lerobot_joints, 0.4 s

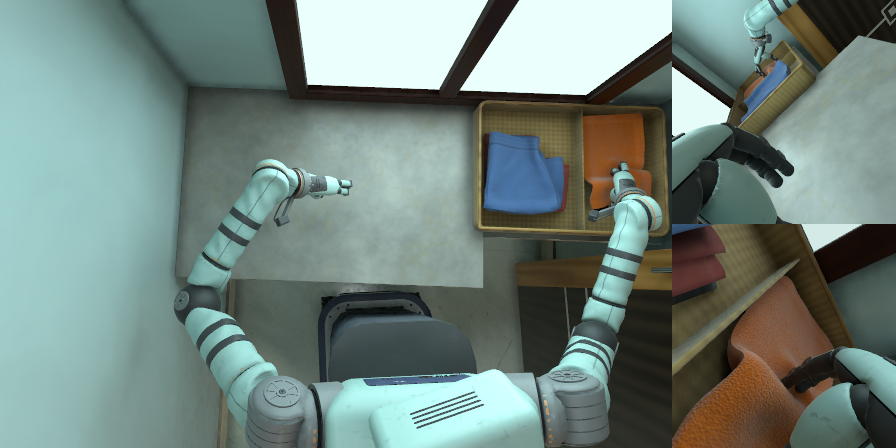R joints 14 34 22 83 39 -73 8, 475 -574 774, -5 -28 -96, 98 -19 0, 76, tips 13 -3 104, 18 82 105, 3 90 102. L joints 41 45 -34 93 113 -77 -31, 484 133 848, 2 -17 -98, -10 98 -17, 45, tips 13 -11 105, 18 -68 106, 3 -68 105. Torso joints 242. Base. Camera 280 139 1989, 11 -1 -99, -5 -100 0
{"right_j1.pos": 14.2, "right_j2.pos": 33.5, "right_j3.pos": 22.4, "right_j4.pos": 82.6, "right_j5.pos": 39.4, "right_j6.pos": -73.3, "right_j7.pos": 8.4, "right_grip.pos": 95, "right_thumb_x.pos": 12.8, "right_thumb_y.pos": -2.9, "right_thumb_z.pos": 104.3, "right_index_x.pos": 17.9, "right_index_y.pos": 82.0, "right_index_z.pos": 105.2, "right_middle_x.pos": 3.5, "right_middle_y.pos": 89.9, "right_middle_z.pos": 102.3, "left_j1.pos": 41.0, "left_j2.pos": 44.6, "left_j3.pos": -33.5, "left_j4.pos": 92.7, "left_j5.pos": 112.7, "left_j6.pos": -77.3, "left_j7.pos": -31.3, "left_grip.pos": 55, "left_thumb_x.pos": 12.7, "left_thumb_y.pos": -10.7, "left_thumb_z.pos": 104.5, "left_index_x.pos": 18.0, "left_index_y.pos": -67.9, "left_index_z.pos": 105.6, "left_middle_x.pos": 3.4, "left_middle_y.pos": -67.8, "left_middle_z.pos": 105.1, "t1.pos": 241.5, "forward.pos": 0.0, "left.pos": 0.0, "turn_left.pos": 0.0}

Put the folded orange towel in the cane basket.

{"right_j1.pos": 12.9, "right_j2.pos": 33.2, "right_j3.pos": 22.4, "right_j4.pos": 84.2, "right_j5.pos": 38.9, "right_j6.pos": -73.3, "right_j7.pos": 8.7, "right_grip.pos": 88, "right_thumb_x.pos": 12.9, "right_thumb_y.pos": -3.1, "right_thumb_z.pos": 104.2, "right_index_x.pos": 17.9, "right_index_y.pos": 81.6, "right_index_z.pos": 105.2, "right_middle_x.pos": 3.5, "right_middle_y.pos": 80.4, "right_middle_z.pos": 105.7, "left_j1.pos": 41.0, "left_j2.pos": 44.5, "left_j3.pos": -33.5, "left_j4.pos": 92.6, "left_j5.pos": 112.7, "left_j6.pos": -77.3, "left_j7.pos": -31.3, "left_grip.pos": 55, "left_thumb_x.pos": 12.9, "left_thumb_y.pos": -10.4, "left_thumb_z.pos": 104.4, "left_index_x.pos": 18.0, "left_index_y.pos": -67.2, "left_index_z.pos": 105.7, "left_middle_x.pos": 3.4, "left_middle_y.pos": -68.4, "left_middle_z.pos": 104.9, "t1.pos": 241.5, "forward.pos": 0.0, "left.pos": -0.2, "turn_left.pos": 0.0}
